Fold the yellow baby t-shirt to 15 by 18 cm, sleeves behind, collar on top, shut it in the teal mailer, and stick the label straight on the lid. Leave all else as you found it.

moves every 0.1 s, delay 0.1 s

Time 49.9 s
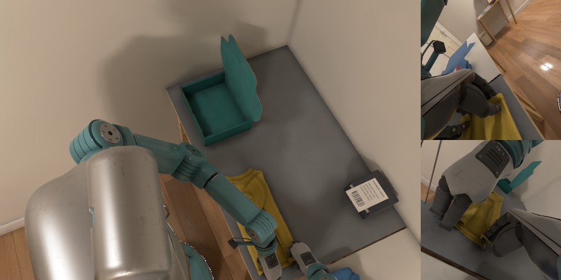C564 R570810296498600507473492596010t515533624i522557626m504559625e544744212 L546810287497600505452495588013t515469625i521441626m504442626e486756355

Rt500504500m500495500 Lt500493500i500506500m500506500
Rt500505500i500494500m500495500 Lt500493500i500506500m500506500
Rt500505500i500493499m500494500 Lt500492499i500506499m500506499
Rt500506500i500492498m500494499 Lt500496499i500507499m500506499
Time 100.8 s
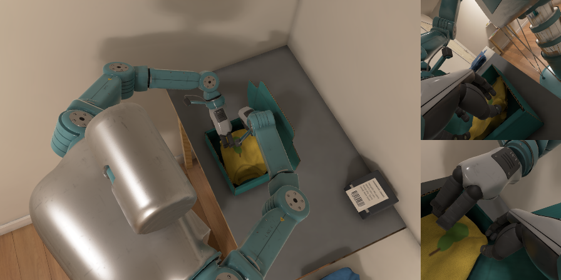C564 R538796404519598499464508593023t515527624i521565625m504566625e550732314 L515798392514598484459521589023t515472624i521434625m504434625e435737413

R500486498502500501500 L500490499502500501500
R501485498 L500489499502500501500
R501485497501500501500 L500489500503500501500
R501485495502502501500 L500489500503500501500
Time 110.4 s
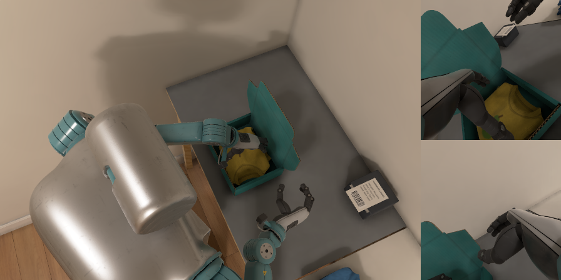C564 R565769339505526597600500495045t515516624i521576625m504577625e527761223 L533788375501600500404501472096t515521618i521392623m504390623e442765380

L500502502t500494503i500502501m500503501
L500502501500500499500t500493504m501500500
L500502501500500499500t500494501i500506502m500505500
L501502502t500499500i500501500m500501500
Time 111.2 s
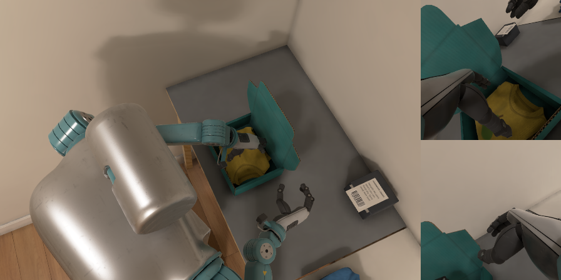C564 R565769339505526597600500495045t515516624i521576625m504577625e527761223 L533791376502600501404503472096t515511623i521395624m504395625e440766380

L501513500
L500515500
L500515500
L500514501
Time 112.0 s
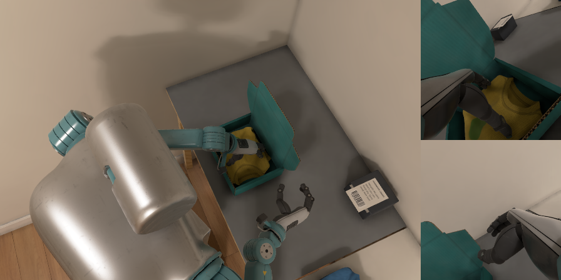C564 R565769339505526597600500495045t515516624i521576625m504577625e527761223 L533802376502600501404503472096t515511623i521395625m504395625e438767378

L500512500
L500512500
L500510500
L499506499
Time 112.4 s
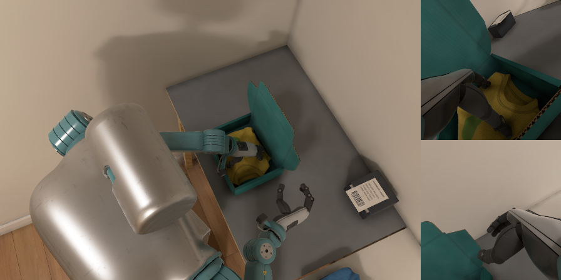C564 R565769339505526597600500495045t515516624i521576625m504577625e527761223 L533807376503600501404503472096t515511623i521395625m504395625e437768377

hold
L500501500
hold
Lm500500501
L500501500
L500502500m500501501
hold
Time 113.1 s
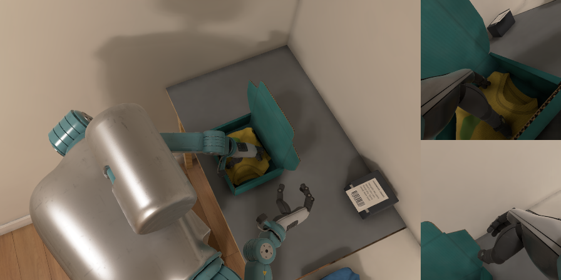C564 R565769339505526597600500495045t515516624i521576625m504577625e527761223 L533808376503600501404503472096t515511623i521395625m504394625e437768377

hold
L500502500
L500502500500499500500
L501502500500498500500t500499500m500501500
L501501501500498500500
L502501501500498500500t501499500
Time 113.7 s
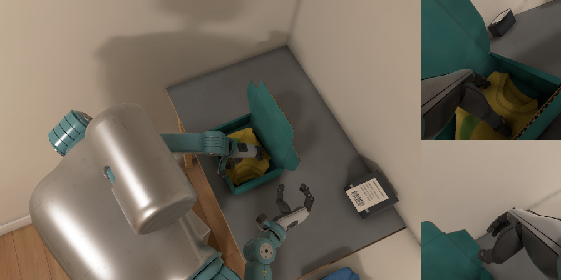C564 R565769339505526597600500495045t515516624i521576625m504577625e527761223 L534808376503600501405503470096t515512623i521395625m504395626e437768376

L503501502t501500499
L504501502500498500500t501501499
L504501502t501502499
L504501502500498500500t500502499m500499499
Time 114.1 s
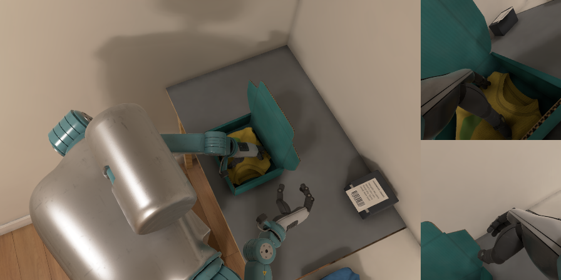C564 R565769339505526597600500495045t515516624i521576625m504577625e527761223 L535808377503600501405503468096t515513621i521395625m504396626e438768375

L505501503500498500500
L505501503500498500500m499498499
L505501503i501499500
Lm499498500
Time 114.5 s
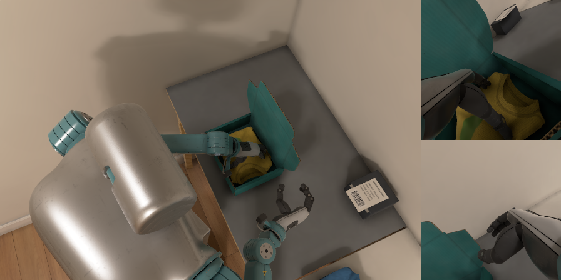C564 R565769339505526597600500495045t515516624i521576625m504577625e527761223 L537809378503600501406503466096t515515620i521396625m504396625e440768375

Lm500498500
hold
hold
L502501501t500494503i500503501m500503501
Lt500487505i500506502m500504501
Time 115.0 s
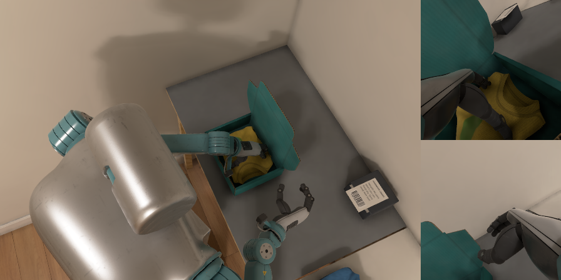C564 R565769339505526597600500495045t515516624i521576625m504577625e527761223 L537809378503600502406503466096t515516620i521396625m504395625e440768375

L502500501t500477507i499512503m500508501
L502501501t501471505i499516503m500509500
L502502501t501475503i499514502m500509500
L502502502t501485501i500506500m500505500
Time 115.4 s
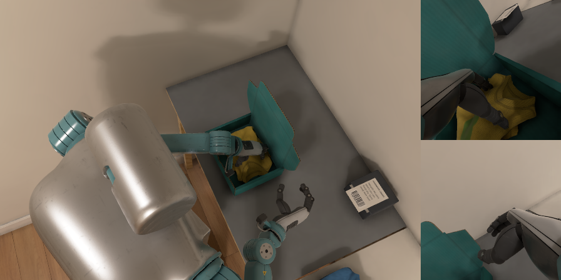C564 R565769339505526597600500495045t515516624i521576625m504577625e527761223 L538808378503600501406503466073t515495627i521410628m504404626e441768375

L501503501t500497499i500499499m500501500
Lt500505499i500495499
Lt500507499i500494499m500499500
Lt500507499i500495499
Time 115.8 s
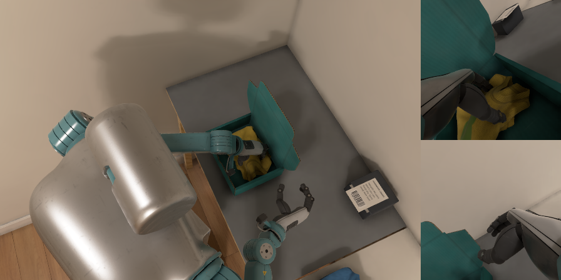C564 R565769339505526597600500495045t515516624i521576625m504577625e527761223 L539808379503600501406503466066t515490627i520411628m504406625e442767375

Lt500508499i501496499m500499500
L499501500t500507499i501497499
L498496500t500506499m500499500
L498489500t500505499i500498499
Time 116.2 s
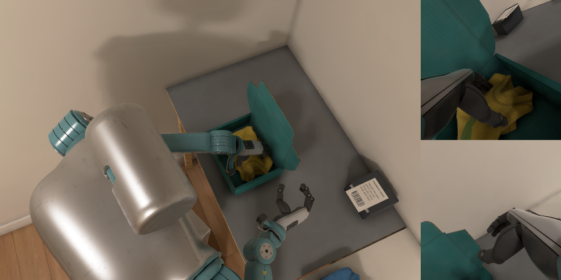C564 R565769339505526597600500495045t515516624i521576625m504577625e527761223 L539808379503600501406503466076t515497626i521407626m504406625e442767375

L499482500e501497506
L499478500e502494512
L498475499500499499500t501505500i500496500m500496500e501492516
L497473500500499498500t501507500i500494500m500494500e500494513
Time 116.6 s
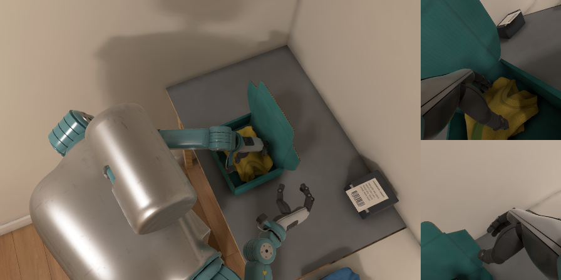C564 R565769339505526597600500495045t515516624i521576625m504577625e527761223 L538800379503600502406504465081t515501625i521405626m504405625e442766378

L496471501501499498500e500496508
L496470501501499498500
L496469502501498498500
L495469503501498498500
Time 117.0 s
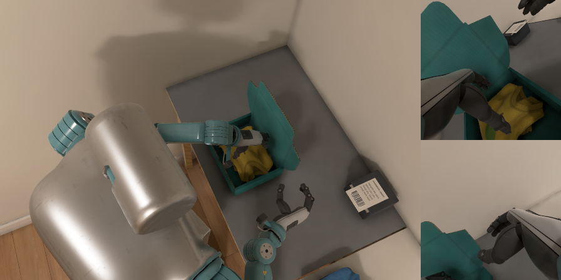C564 R565769339505526597600500495045t515516624i521576625m504577625e527761223 L536787379507600503407507464093t515507625i521399626m504400625e442764382

L495469503501499498500
L495469502501499497500
L496469502501498497500
L497469502502498497500
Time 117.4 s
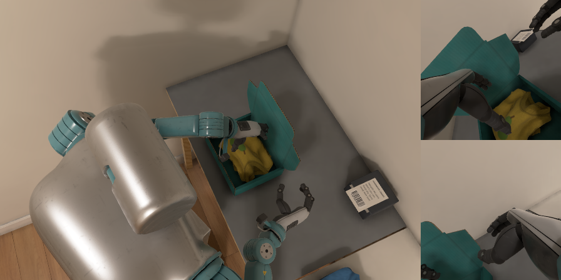C564 R565769339505526597600500495045t515516624i521576625m504577625e527761223 L534774380511599505408512462093t515507624i521399626m504399625e444763384

L497471501502498497500
L497473501501498497500
L497476502501498497500
L498478502501499497500
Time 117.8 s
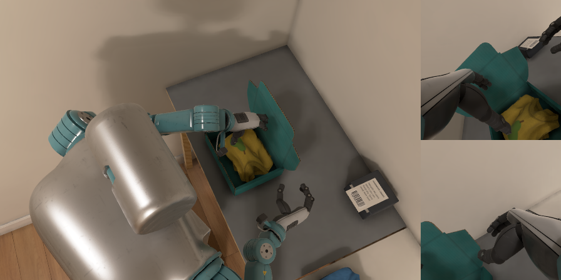C564 R565769339505526597600500495045t515516624i521576625m504577625e527761223 L533761381515599507410517459093t515507624i521399626m504399625e447761386

L499481501501499498500
L499485501501499499500
L499492501
hold
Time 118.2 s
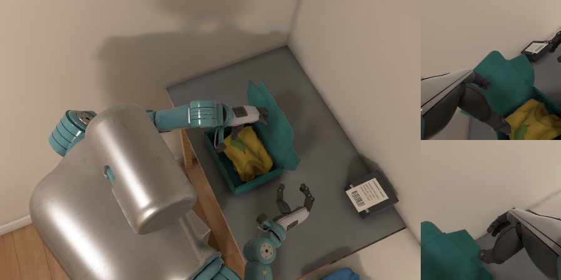C564 R565769339505526597600500495045t515516624i521576625m504577625e527761223 L533754382518598509411520458093t515507624i521399626m504399625e450759387

L500500500
hold
L501501499
L502506499500500499500
L503511498e493503500
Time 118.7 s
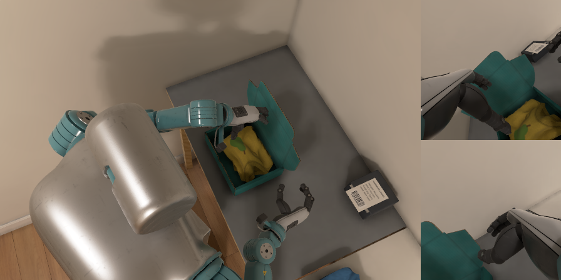C564 R565769339505526597600500495045t515516624i521576625m504577625e527761223 L533754382518598509412520458093t515507624i521399626m504399625e450758387

L503515498501500498500
L504517498
L505519497501500498500
L506521497501500498500
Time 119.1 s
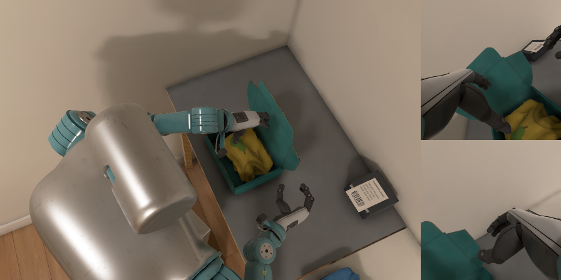C564 R565769339505526597600500495045t515516624i521576625m504577625e527761223 L535761381520597510412523458093t515507624i521399626m504399625e447760386

L505523497501500498500
L505524497501500497500
L505525497501500497500
L504526497501500497500
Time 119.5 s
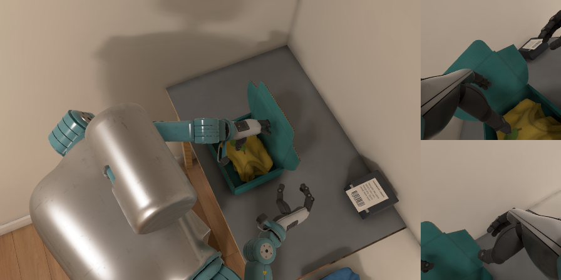C564 R565769339505526597600500495045t515516624i521576625m504577625e527761223 L537771379524596511413526459093t515507624i521399626m504399625e442764383

L504527497502500497500
L503527498502500497500
L503527498
L502527499501500498500e491503496
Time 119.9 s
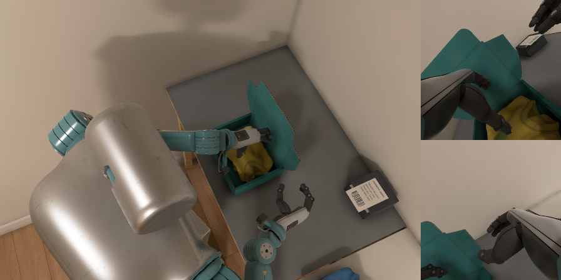C564 R565769339505526597600500495045t515516624i521576625m504577625e527761223 L539782378528595514414531459093t515507624i521399626m504399625e437767379

L502526499
L501525499
L501523499
L501522500
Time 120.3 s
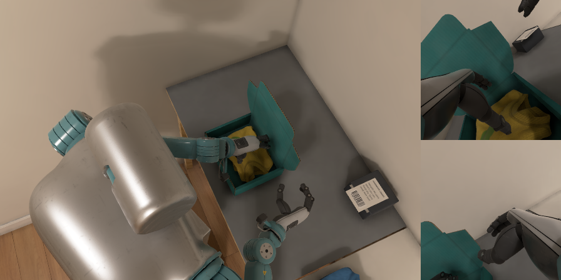C564 R565769339505526597600500495045t515516624i521576625m504577625e527761223 L540793378529595514414532459093t515507624i521399626m504399625e434768377

L501520500
L500518500
L500515500
L500512500
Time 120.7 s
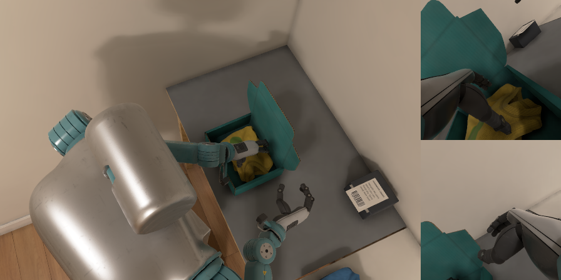C564 R565769339505526597600500495045t515516624i521576625m504577625e527761223 L540802378529595514414532459093t515507624i521399626m504399625e433769375

L500507500
hold
hold
L499500500
L498500499t499500500
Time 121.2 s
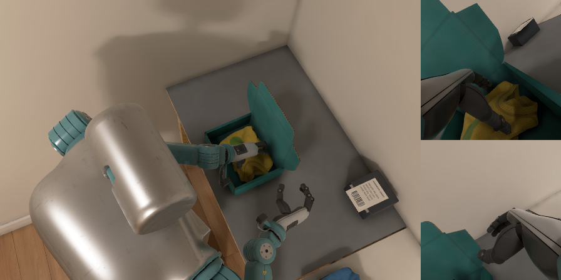C564 R565769339505526597600500495045t515516624i521576625m504577625e527761223 L540804378529595514414532459093t515507625i521399626m504399625e433769374

L497501498
L496500498
L496500499
L496500499t500501499
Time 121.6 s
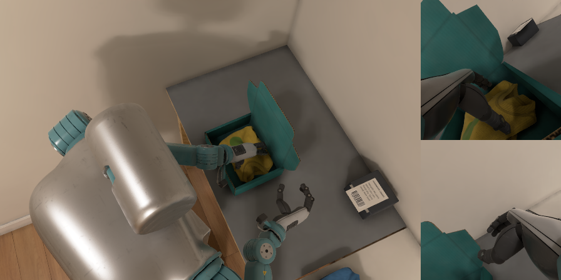C564 R565769339505526597600500495045t515516624i521576625m504577625e527761223 L538804377529595514414532459092t515507625i521399626m504399625e432770373

L496500498
L495500498
L495500498
L496500498
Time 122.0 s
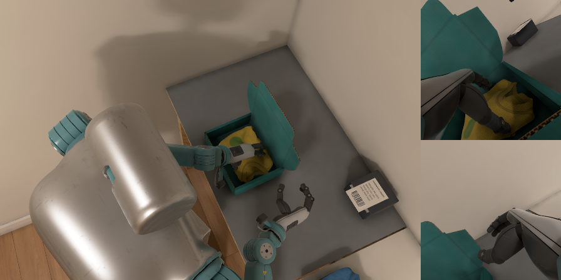C564 R565769339505526597600500495045t515516624i521576625m504577625e527761223 L537804376529595514414532459093t515507624i521399626m504399625e430770373

L497500499t500500501
L498500499
hold
hold
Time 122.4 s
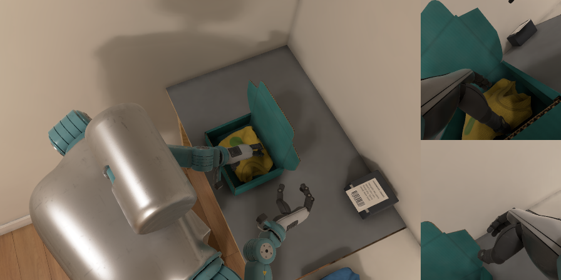C564 R565769339505526597600500495045t515516624i521576625m504577625e527761223 L535804376529595514414532459093t515508624i521399626m504399625e428770373

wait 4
L501501500499500501500
L502503500
L502503501499500502500
L502502501
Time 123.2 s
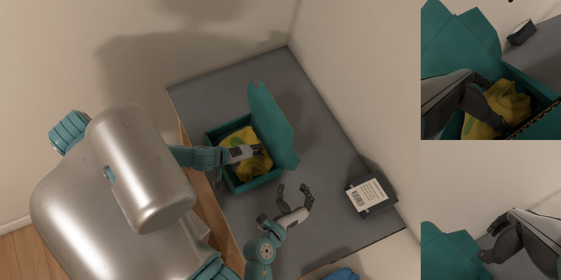C564 R565769339505526597600500495045t515516624i521576625m504577625e527761223 L536804376528595513414531459093t515507624i521399626m504399625e429770373

L501501500499500502500
L500501499
L499501499
L498501499500500501500
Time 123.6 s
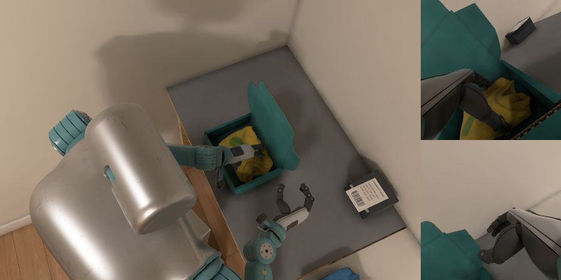C564 R565769339505526597600500495045t515516624i521576625m504577625e527761223 L536805376526596512413528459093t515507624i521399626m504399625e430770373

L498501499
L498501499500500501500
L497501499499500501500
L497500498
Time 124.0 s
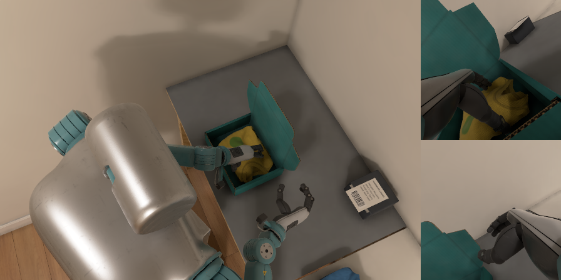C564 R565769339505526597600500495045t515516624i521576625m504577625e527761223 L535806375524596512413527459093t515507624i521399626m504399625e430770373

L496500498500500501500
L496500498500500501500
hold
hold
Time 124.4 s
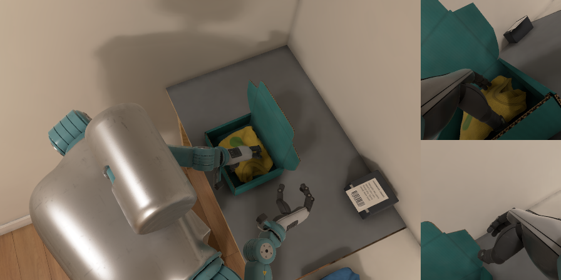C564 R565769339505526597600500495045t515516624i521576625m504577625e527761223 L534806374523597511413526459093t515507624i521399626m504399625e429770373

L500500500
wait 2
L501494500500501501500t500497500i500503500m500504500e502498507
L501488501499502501500t500491500i500509500m500509500
L501486502499502501500t500489500i500511500m500512500
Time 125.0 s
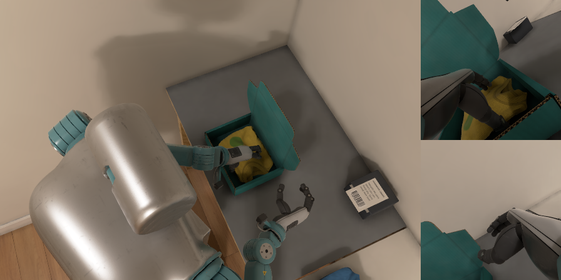C564 R565769339505526597600500495045t515516624i521576625m504577625e527761223 L534804374523597511412525459089t515505625i521401626m504401625e429770374

L501487502499502501500t500490500i500510500m500512500
L501488501500503502500t500490500i500510500m500512500
L501489501t500489500i500510500m500512500
L501490501499502501500t500490500i500510500m500512500
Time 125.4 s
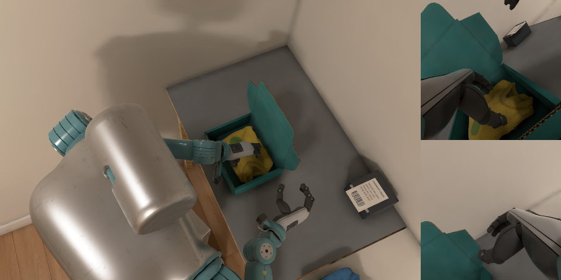C564 R565769339505526597600500495045t515516624i521576625m504577625e527761223 L534798375521597509410523462062t515492625i521415626m504417626e431768377

L500491501499502501500t500491500i500511500m500512500
L500491501499503501500t500491500i500512500m500512500
L501492501499503502500t500491500i500513500m500513500
L501494500499505502500t500489500i500514500m500512500
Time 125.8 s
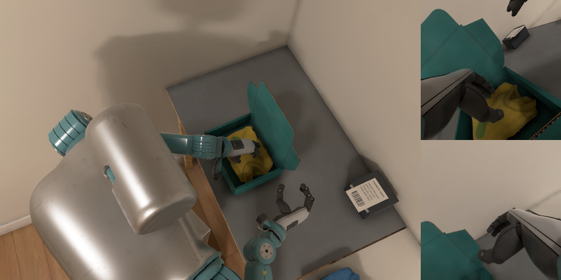C564 R565769339505526597600500495045t515516624i521576625m504577625e527761223 L534795375520598507409521465036t515481625i521429626m504432626e432767380

L500494500500507503500t500488500i500507500m500506500
L499494500500509504500t500488499i500507499m500504499
L499495500499510504500t501493498i500507498m500504499
L499495500499510504500t500498500i500503500m500501500
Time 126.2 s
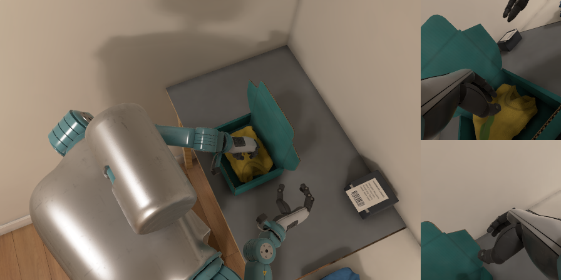C564 R565769339505526597600500495045t515516624i521576625m504577625e527761223 L534792375515599505404516476012t515468624i521440626m504441625e434765384

L499496500499510504500t500498500i500502500m500501500
L499496500499510504500t501489497i499506498m500503499
L499496499499510504500t500499500i500499500m500499500
L498497499499509504500t500501500m500499500
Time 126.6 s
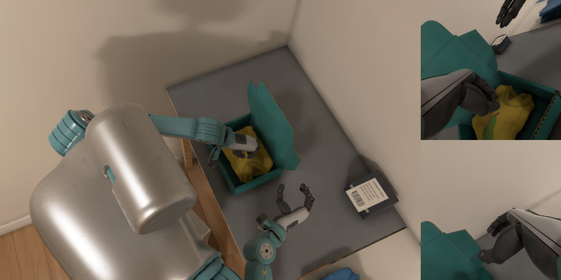C564 R565769339505526597600500495045t515516624i521576625m504577625e527761223 L533790375510599502401510490001t516461623i521446624m504444625e435761390

L498498499499509504500t499504502
L498498500499510504500t500502501
L499498500500510504500
L499499499500509503500
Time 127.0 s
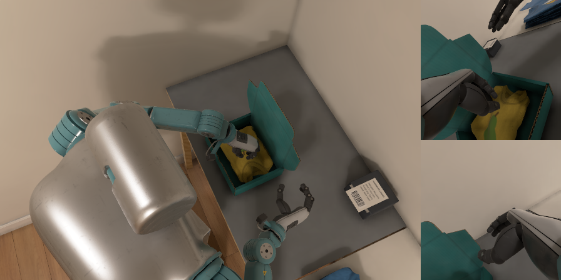C564 R565769339505526597600500495045t515516624i521576625m504577625e527761223 L532789375504600500400504504008t515465624i521442625m504442625e437757394

L499500499500508502500
L498501499500508502500
L498500499500508502500
L498501499500507503500
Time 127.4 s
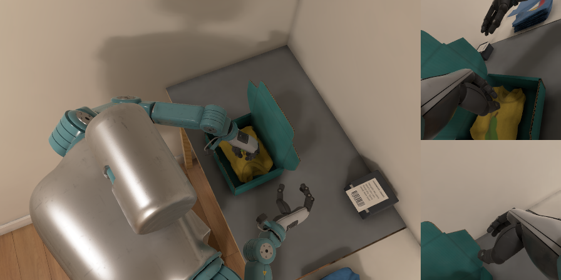C564 R565769339505526597600500495045t515516624i521576625m504577625e527761223 L531789374501600500401501517008t515465624i521442625m504442625e439755397

L499502499501507503500
L499501499501508502500
L498501499500508502500
L498503499500508502500
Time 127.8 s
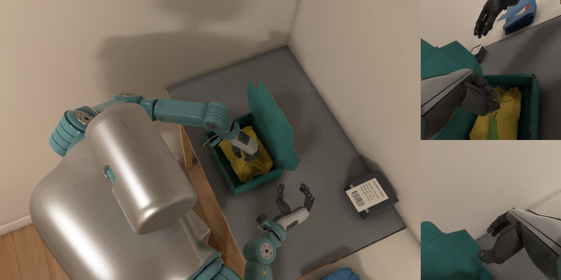C564 R565769339505526597600500495045t515516624i521576625m504577625e527761223 L530790374497600501404497528008t515465624i521442625m504442625e440753399

L499503499501508502500
L499503499501508502500
L498504499500507503500
L499503499500504502500
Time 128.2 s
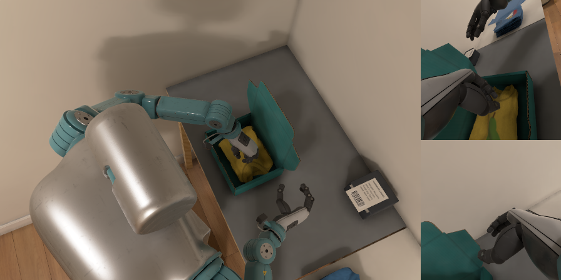C564 R565769339505526597600500495045t515516624i521576625m504577625e527761223 L530791373494600503408494539008t515465624i521442625m504442625e442751400

L500501500
hold
hold
L500501499500502500500
L500502497500503500500
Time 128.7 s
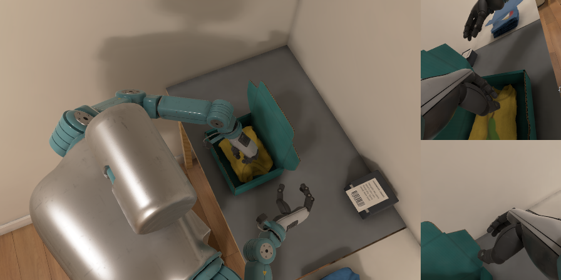C564 R565769339505526597600500495045t515516624i521576625m504577625e527761223 L529792373493600503409493542008t515465624i521442625m504442625e443751400

L500503495500504500500
L500505495500506500500
L500507495500506500500
L500508495500506500500
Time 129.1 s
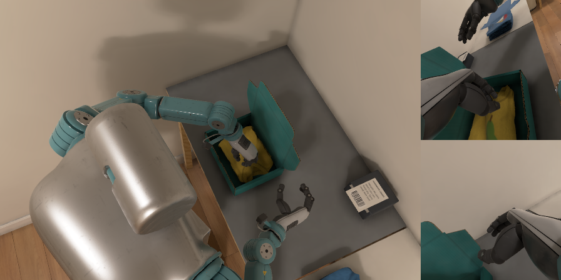C564 R565769339505526597600500495045t515516624i521576625m504577625e527761223 L529794372493600504413492548008t515465624i521442625m504442625e444751400

L500510495500507500500
L500511496500508500500
L500512497500508500500
L500513498500507500500
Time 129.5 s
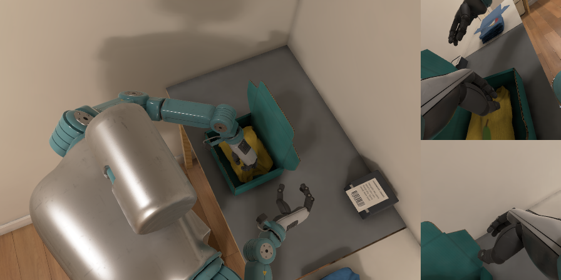C564 R565769339505526597600500495045t515516624i521576625m504577625e527761223 L529798370494600504418492557008t515465624i521442625m504442625e445752399

L500514499500505500500
L500515499
L500515500
L500514500
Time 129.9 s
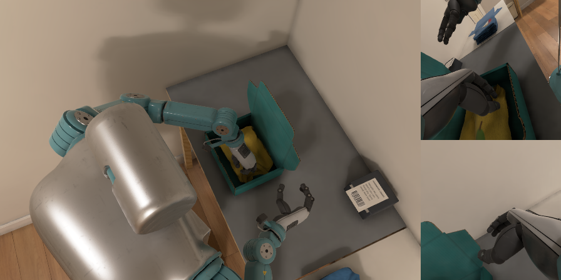C564 R565769339505526597600500495045t515516624i521576625m504577625e527761223 L529804369494600504422492562008t515465624i521442625m504442625e445753397

L499513500
L500512500
hold
L499503500m500499501
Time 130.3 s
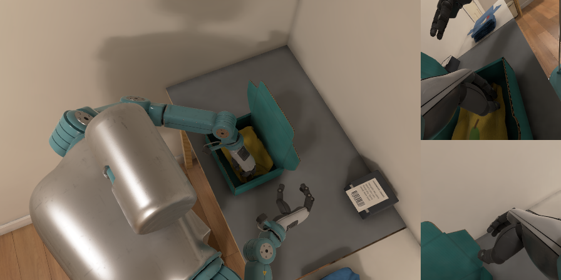C564 R565769339505526597600500495045t515516624i521576625m504577625e527761223 L530809369494600504422493562007t515465624i521442625m504443624e445754396

hold
Lm500498501
Lm500498501
L498503500
L497503499m500497502
L496503499i500499500
L496503498
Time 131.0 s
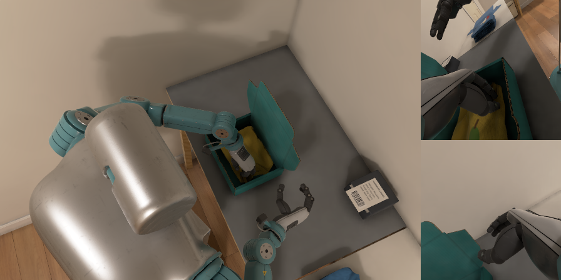C564 R565769339505526597600500495045t515516624i521576625m504577625e527761223 L529809369494600505422493562007t515465624i521442625m504443625e445754396

L495503498
L494503498m500497501
L494503498
L494503498i500499501
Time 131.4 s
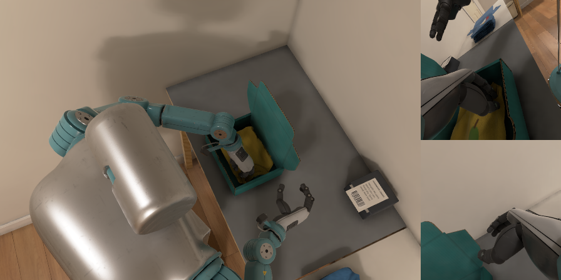C564 R565769339505526597600500495045t515516624i521576625m504577625e527761223 L528809368495600505422493562008t515464624i521442625m504442625e444754396

L494503498e496499503
L494503498
L495503498
L496503498m500499501
